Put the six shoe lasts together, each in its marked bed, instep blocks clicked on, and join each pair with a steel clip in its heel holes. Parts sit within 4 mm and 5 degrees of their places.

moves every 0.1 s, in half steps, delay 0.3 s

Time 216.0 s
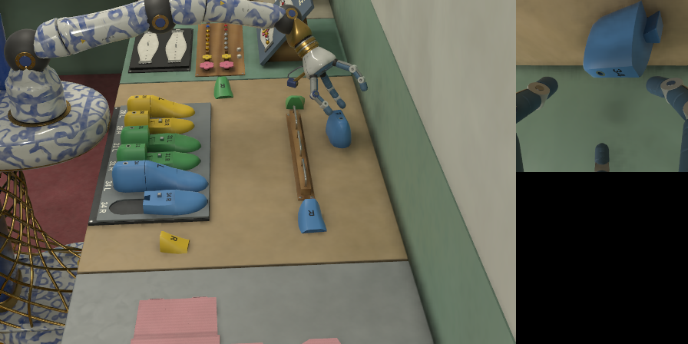C534 R556740680555567450572492569104t500440646i552530647m448530647e442689699

R501544503
R500546500
R498542499
R498530499
R497518497
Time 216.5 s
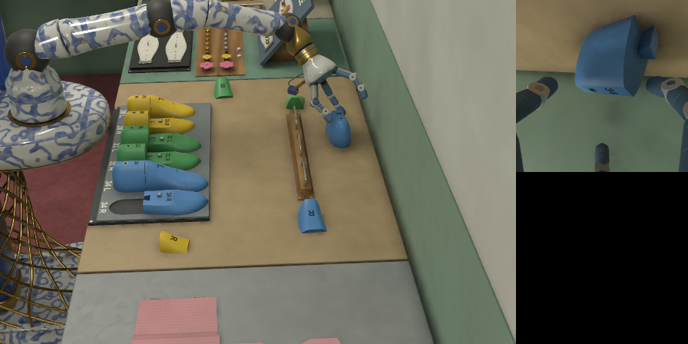C534 R556747680555567450572493569104t500440646i552530647m448530647e443692699

R494506494499500502500
R489500494499498504500
R486498498501496504500
R484498497502494507500
R483500495502494507500
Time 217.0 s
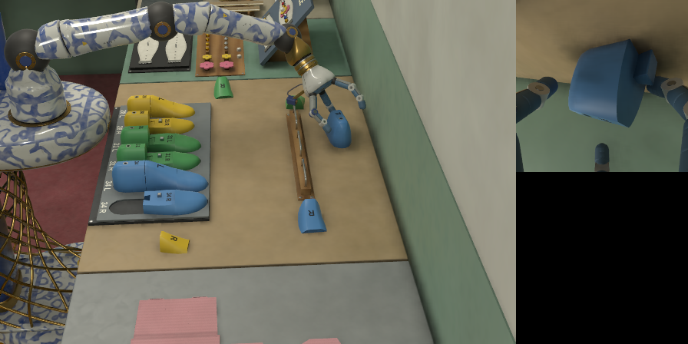C534 R555753680555567450572493569105t500440646i552530647m448530647e443694699

R483500493501494509500
R482498492501492509500
R480500490503492509500
R481498488503492509500
R482500484503492511500
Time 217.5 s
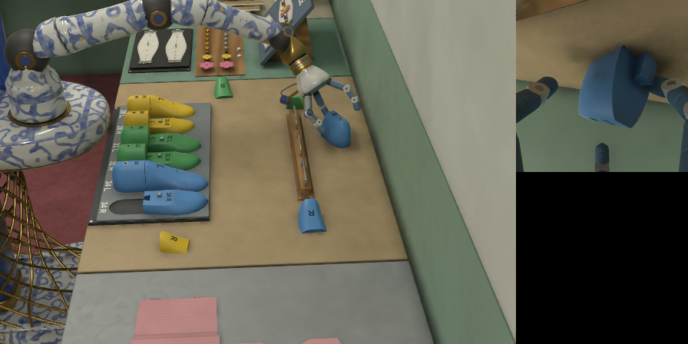C534 R551753679553571453568497573105t500440646i552530647m448530647e441686697

R481500481501492511500
R483500482503492511500i500499500
R483500480503492511500
R486502477503492511500
R489500475501490511500
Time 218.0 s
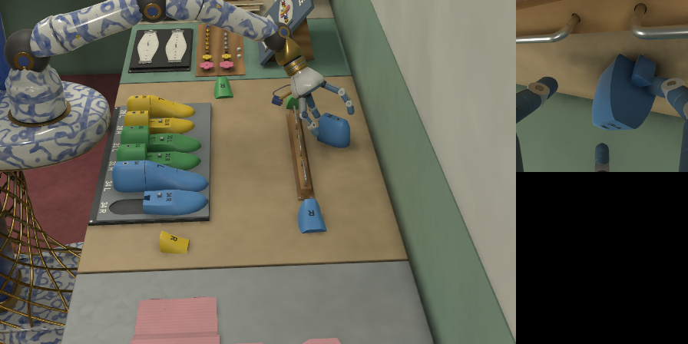C534 R546754675550576458563501578105t500440646i552530647m448530647e440679692

R489500475503490509500i499499500
R491500474503492509500
R493502475501492509500
R498502474501494509500
R497502476501494509500
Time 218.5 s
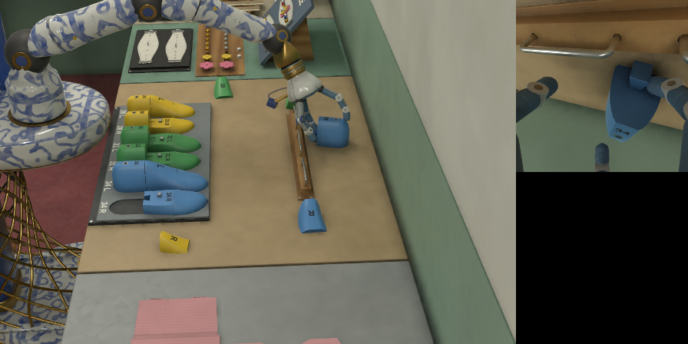C534 R543754669546581464556505583104t500440646i552530647m448530647e438676685

R500502475501494509500
R500502479502494507500
R502500482503494505500i500500499
R496498492501496504500
R491496501
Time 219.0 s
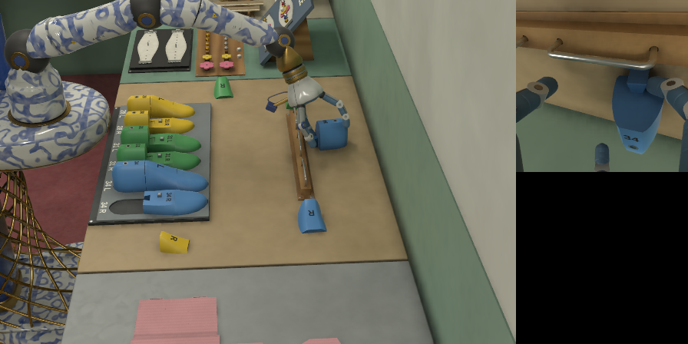C534 R542755663541585468550508586104t500440646i552530647m448530647e439677679

Ri500500501
Ri500500501
hold
hold
R500482500
